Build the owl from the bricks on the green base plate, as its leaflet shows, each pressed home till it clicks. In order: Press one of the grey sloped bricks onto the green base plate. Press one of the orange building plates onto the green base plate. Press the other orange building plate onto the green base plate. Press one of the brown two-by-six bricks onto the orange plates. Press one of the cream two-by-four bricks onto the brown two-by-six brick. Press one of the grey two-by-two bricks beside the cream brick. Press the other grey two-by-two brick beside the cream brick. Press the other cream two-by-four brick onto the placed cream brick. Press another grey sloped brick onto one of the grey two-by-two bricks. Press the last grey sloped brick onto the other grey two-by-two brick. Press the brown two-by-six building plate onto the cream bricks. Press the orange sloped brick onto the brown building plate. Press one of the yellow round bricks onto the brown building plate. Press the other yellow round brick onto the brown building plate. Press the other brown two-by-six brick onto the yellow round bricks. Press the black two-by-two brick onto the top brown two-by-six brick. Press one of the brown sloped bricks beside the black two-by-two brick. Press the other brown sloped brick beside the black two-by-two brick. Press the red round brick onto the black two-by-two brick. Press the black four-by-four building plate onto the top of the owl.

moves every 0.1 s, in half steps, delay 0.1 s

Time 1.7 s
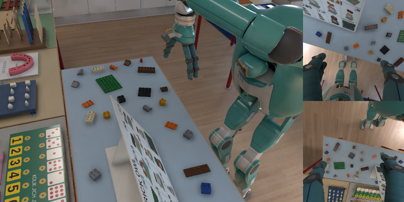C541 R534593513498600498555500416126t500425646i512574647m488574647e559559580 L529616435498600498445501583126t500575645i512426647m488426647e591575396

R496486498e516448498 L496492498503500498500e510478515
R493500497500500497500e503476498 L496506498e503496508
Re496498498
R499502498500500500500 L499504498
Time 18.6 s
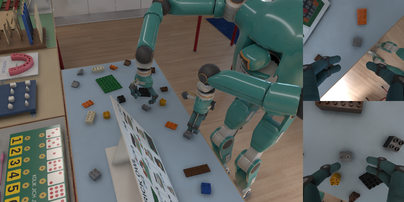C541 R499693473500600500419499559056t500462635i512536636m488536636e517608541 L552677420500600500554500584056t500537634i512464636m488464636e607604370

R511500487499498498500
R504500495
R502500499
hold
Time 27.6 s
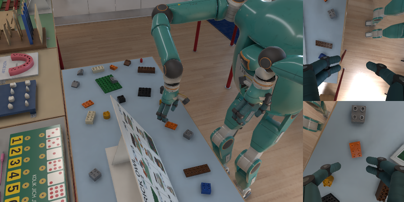C541 R528690445500600500452500412056t500463635i512536636m488536636e518611514 L589651404500600500590500544056t500537634i512464636m488464636e642586352

R509516489500492500500
R503522498
R500514500
hold
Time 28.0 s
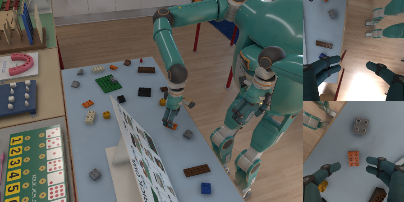C541 R530694442500600501457500410056t500463635i512536636m488536636e518613512 L589652404500600500590500544056t500537634i512464636m488464636e642587352

hold
R498506501t500502498i500496495m500496495
R498514501t500506495i500495495m500495495
R497522500t500505495i500495496m500495496
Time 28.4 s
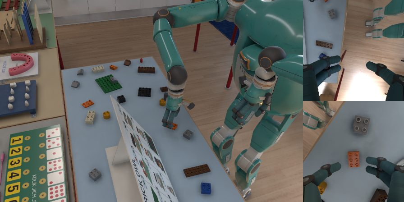C541 R530695442500600500457500410050t500465633i512532632m488532632e518614512 L589651404500600500590500544056t500537634i512464636m488464636e642586352

R497528500i500496498m500496498
R500532500i500496500m500496500
R500532500t500501500i500495500m500495500
R500522500t500502500i500495500m500495500
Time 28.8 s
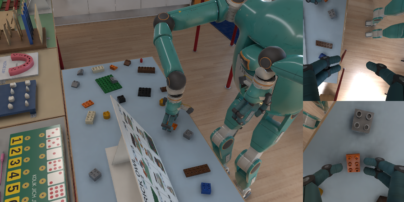C541 R529702442500600501457500410042t500469629i512528631m488528631e519618512 L589652404500600500590500544056t500537634i512464636m488464636e642587352

R500512500t500503500i500495500m500495500
Rt500506500i500495500m500495500
Ri500495500m500495500
Rt500504500i500495500m500495500
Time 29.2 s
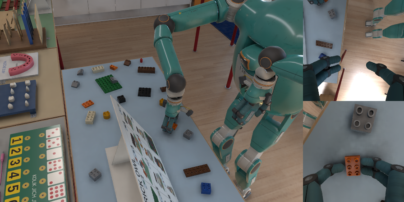C541 R529703442500600500457500410032t500474629i512522630m488522630e520618511 L589651404500600500590500544056t500537634i512464636m488464636e642586352

Rt500503500i500495500m500495500
Rt500499500i500495500m500495500
Rt500500499i500500499m500499499
Rt500503498i500499499m500499499
hold
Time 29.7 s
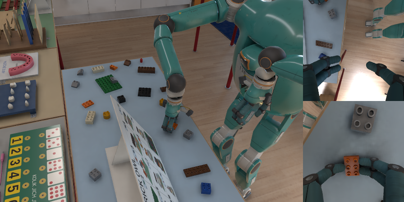C541 R530703442500600500457500410027t500475629i512519630m488519630e520619511 L589652404500600500590500544056t500537634i512464636m488464636e642587352

Rt500505499i500497500m500497500
R498500501500502500500
R495498506500508500500
R489494515500516500500i500497499m500497499e494490516
R479488530500532500500e492484533
R470478544500550500500e489480550
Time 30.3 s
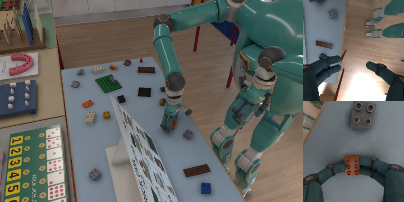C541 R528702445500600500448500414026t500476629i512519631m488519631e518617515 L589652404500600500590500544056t500537634i512464636m488464636e642586352

R460470561500566500500t500505499i500496499m500496499e489476567
R453468572500578500500e490474579
R448466579500584500500e496472584
R446468580499586498500e500474583
